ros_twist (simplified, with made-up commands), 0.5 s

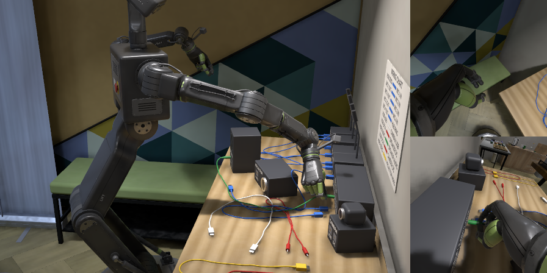R 553 -468 31, 31 -28 -91, -63 -77 2, 0, tips 14 42 105, 19 57 107, 7 45 63, -10 43 56, -22 41 51. L 418 394 294, 29 -46 -84, -60 -77 22, 20, tips 15 -29 124, 23 -64 125, 6 -64 125, -10 -40 66, -21 -39 59. Base. Camera -276 -1715 794, 28 89 -35, 95 -31 0

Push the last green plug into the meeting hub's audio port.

right_twist: {linear: {x: 0.003, y: -0.003, z: 0.002}, angular: {x: -0.01, y: 0.00, z: -0.06}}
right_gripper: {position: 0.000}
right_thumb: {thumb_x: 0.000, thumb_y: 0.000, thumb_z: 0.000}
right_index: {index_x: 0.000, index_y: 0.000, index_z: 0.000}
right_middle: {middle_x: 0.000, middle_y: 0.000, middle_z: 0.000}
right_ring: {ring_x: 0.000, ring_y: 0.000, ring_z: 0.000}
right_little: {little_x: 0.000, little_y: 0.000, little_z: 0.000}
left_twist: {linear: {x: -0.001, y: 0.000, z: 0.000}, angular: {x: 0.00, y: 0.00, z: 0.00}}
left_gripper: {position: 0.020}
left_thumb: {thumb_x: 0.000, thumb_y: 0.000, thumb_z: 0.000}
left_index: {index_x: 0.000, index_y: 0.000, index_z: 0.000}
left_middle: {middle_x: 0.000, middle_y: 0.000, middle_z: 0.000}
left_ring: {ring_x: 0.000, ring_y: 0.000, ring_z: 0.000}
left_little: {little_x: 0.000, little_y: 0.000, little_z: 0.000}
cmd_vel: {linear: {x: 0.000, y: 0.000}, angular: {z: 0.000}}
